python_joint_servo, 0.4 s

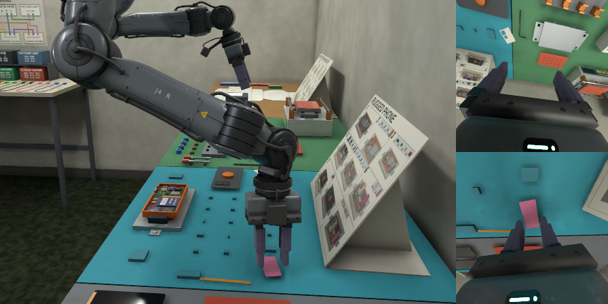R joints -8 21 2 79 -33 -66 113, 350 -401 33, 3 -14 -99, 99 17 0, 34. L joints -41 -3 3 139 -8 -79 3, 276 248 256, 34 0 -94, 0 100 0, 94. Torso joints 743. Base. Camera 313 -1079 458, -6 95 -31, 100 7 1
right.servo_j([-0.146, 0.368, 0.028, 1.383, -0.583, -1.149, 1.975])
right.gripper.move(0.034)
left.servo_j([-0.707, -0.051, 0.059, 2.432, -0.135, -1.371, 0.056])
left.gripper.move(0.094)
torso.move(0.743)
base.move(0.000, 0.000, 0.000)

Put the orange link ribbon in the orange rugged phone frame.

right.servo_j([-0.172, 0.345, 0.111, 1.465, -0.694, -1.211, 1.954])
left.servo_j([-0.708, -0.056, 0.061, 2.433, -0.136, -1.371, 0.052])
